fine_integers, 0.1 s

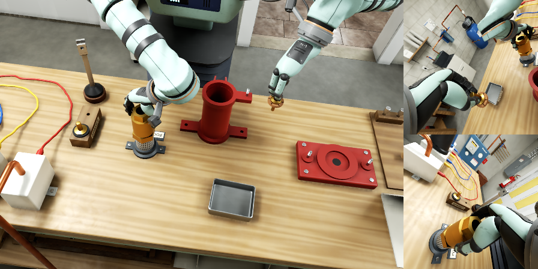R 550 -46 138, 0 0 -100, -43 -90 0, 57, tips 12 4 105, 18 74 105, 3 74 105. L 551 253 301, 0 0 -100, -88 48 0, 6, tips 13 -30 104, 18 -49 105, 3 -47 105. Base. Camera 1055 132 803, -59 -3 -81, -14 99 7
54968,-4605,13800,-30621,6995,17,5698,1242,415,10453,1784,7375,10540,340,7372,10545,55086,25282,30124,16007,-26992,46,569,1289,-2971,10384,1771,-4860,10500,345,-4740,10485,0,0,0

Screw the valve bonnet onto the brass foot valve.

54980,-4635,13852,-31420,475,36,5667,1272,473,10455,1786,7318,10543,350,7388,10543,55071,25265,30214,16018,-27000,54,0,1309,-3688,10204,1692,-4359,10287,338,-4367,10298,-14,-11,2
